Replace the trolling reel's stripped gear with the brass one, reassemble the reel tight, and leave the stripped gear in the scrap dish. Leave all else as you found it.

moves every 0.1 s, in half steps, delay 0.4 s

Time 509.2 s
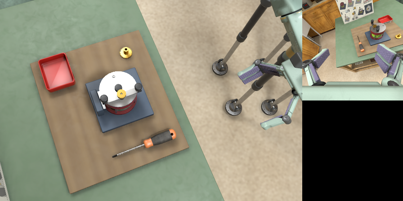C571 R564667305421555472485527595120e644718332

hold
B500498505
B499492516
B498485532
B498478547
B498472559
B498468566
B498467569
B498467568
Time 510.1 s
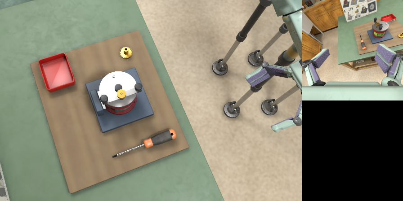C571 R572667303423555467479527594120e648718334

B498471561
B499476552
B499482539
B499489523
hold
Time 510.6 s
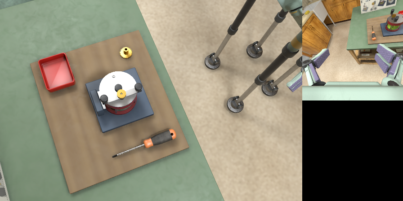C571 R600667300433555450457527586120e666718348

hold
hold
hold
hold
hold
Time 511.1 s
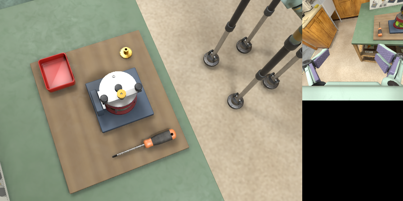C571 R612667301439555443449527582120e674718357

R488502502496508495460e510490505
R475502506491520486460e523476512
R452506513483538474460e526456509
R432508517478552463460e503452484
R421512521474562458460e485446467
R412512521473568454461e487432466
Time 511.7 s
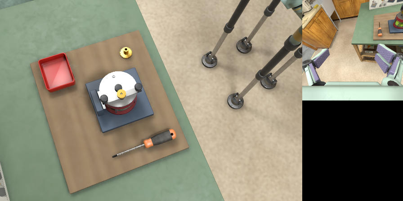C571 R610668301438556444451528583119e675717357

R416512520471568455500e475430460
R414510521470568453500e465422454
R410512522470570453500e462414458
R415512523471568455500e460404466
R415510523469570455500e449408466
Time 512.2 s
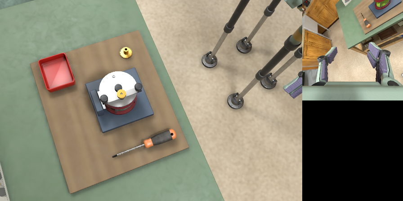C571 R593670305437568463506553585081e676703353

R412512519468570458500e430428459
R410512520469574462500e429422468
R412512519470574463486e429428474
R414508521468574466500e420444473
R412510519468576470500e411468469
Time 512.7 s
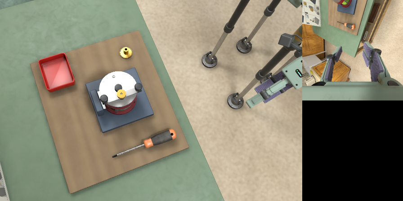C571 R570673310452585478573553544060e665680343

R412510519469578474500e412478473
R408510521469580476500e411482478
R408510521473580479500e415486483
R410510520473582481500e416492487
R410510520473584481500e415496489
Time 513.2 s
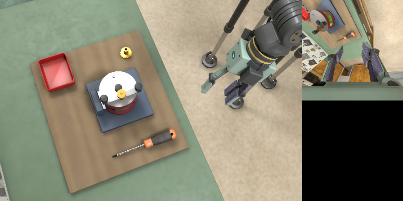C571 R547676315468593480593526473050e644665334

R410510520474584483500e416498493
R410510520474582483500e420496498
R410510520474582483500e419496502
R414510519476578484500e420498506
R423510516479572486500e432496509
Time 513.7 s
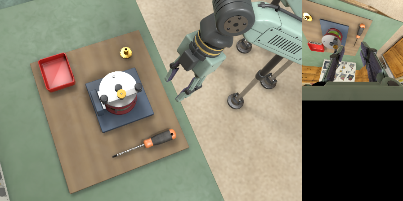C571 R525678320472594479557498418046e621661329

R445506511482554489500e450500507
R464502507487534493500e468500506
R482502503495516497500e486502502
Re498500501
hold
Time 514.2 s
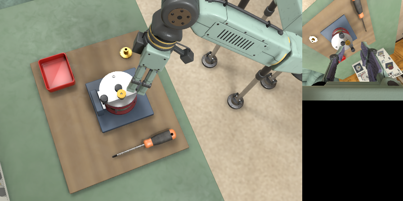C571 R500682325472594479479473406046e599660330

hold
R499504498499508498497
R497508499498520494497
R496514499496540489500
R494520500495558483500
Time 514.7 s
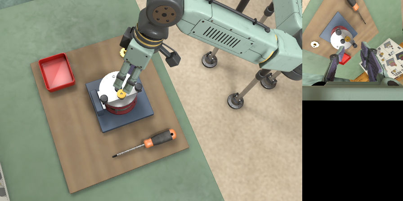C571 R495682326472594478463469413046e595660331

R493526498493574477500e476510503
R491530499494584475500e470510505
R491530499495588477500e468512506
R493530498493590479497e466514504
R493530498494592481500e468512506
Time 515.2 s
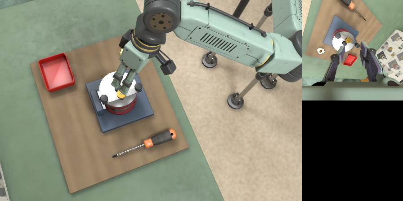C571 R494684326473595482444470423043e593662331

R493528498494590481500e474496510
R493530498497592482500e474490512
R493526498499592484500e473496513
R496522499500584487500e473506508
R496518499499570490500e477508507
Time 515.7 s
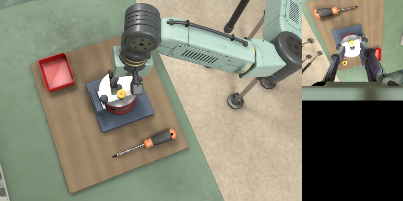C571 R492692325485599494402484487041e585665332

R497514499500550494500e487496506
R497510499501532496500e496484508
R500502500499514498500
hold
hold
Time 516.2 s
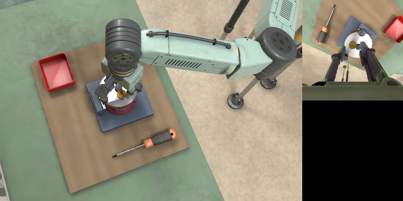C571 R491698325497600500421498561040e578665335

R499500498
R500502500500500500493
R498514501
R498528501
R499534498
R500532500500500500476
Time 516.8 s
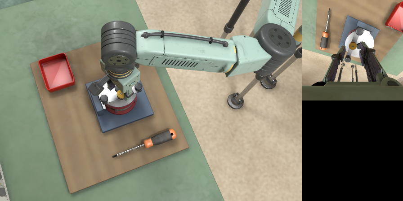C571 R490700325500600500435500576040e577663335

R500518500
hold
hold
hold
hold
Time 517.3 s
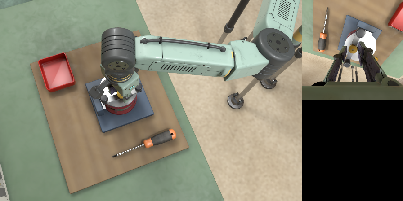C571 R490706325500600500435500576032e577667334

R500500500500492500500
R500500500500450500500e503490501
R500500500500406500500
R500500500500382500500e505486503
R500500500500376500500
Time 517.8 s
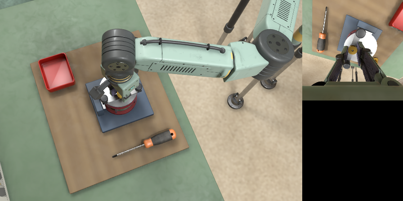C571 R490707325500600500435500576023e578667334

R500500500500378500500e503488503
R500500500500376500500
R500500500500376500500e503486503
R498500501500378500500
R498500501500378500500e504482505
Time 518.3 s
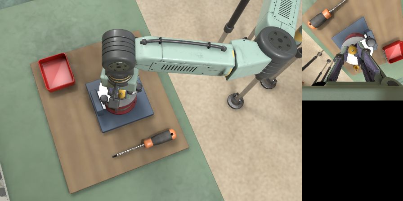C571 R490707325500600500400500508023e578665334

R498500501500378500500
R498500501500376500500e502484506
R497500499500376500500
R497500499500376500500e502484506
R497500499500376500500
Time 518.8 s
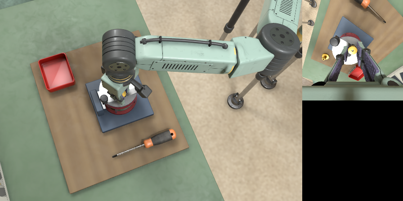C571 R490707325500600500449500414023e579661335

R497500499500376500500e502480508
R497500499500378500500
R497500499500376500500
R499500498498380501500
R499500498498378501500
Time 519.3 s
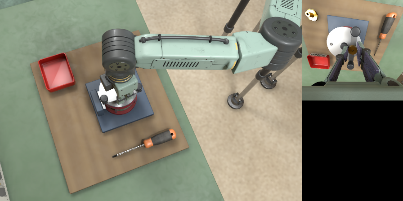C571 R490707325500600500555500416023e579658336

R499500498500384500500
R499500498500428500500
R499500498500474500500
hold
hold
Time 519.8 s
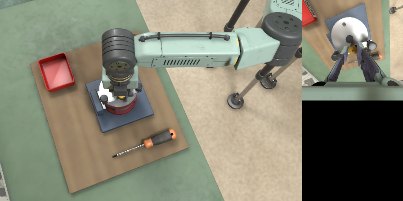C571 R490707325500600500599500512023e579654338

R499500498500500500510
R499500498500500500508
hold
hold
R500500500500510500500
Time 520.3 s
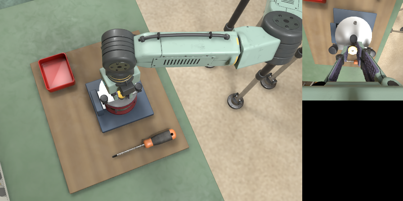C571 R490707325500600500590500543023e579654338

R500500500500550500500
R500500500500594500500e500516494
R500500500500616500500
R500500500498622501500e500514494
R500500500500624500500
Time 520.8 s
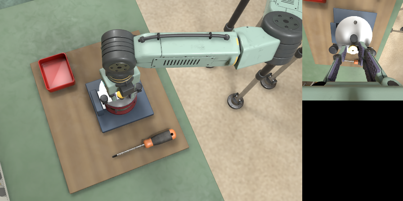C571 R490707325500600500591500541033e579654338

R500500500500622500500e499514496
R500502500500620500500
R500500500500624500500e499512496
R500500500500622500500
R500500500500622500500e499508498
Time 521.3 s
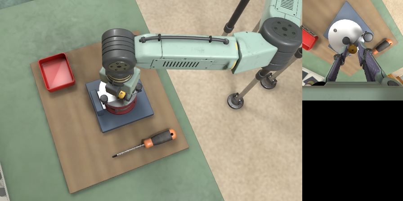C571 R490707325500600500584500446031e579658336

R500502500500622500500
R500500500498622501500
R500500500500622500500e499512498
R500500500500624500500
R500500500500620500500e497508499
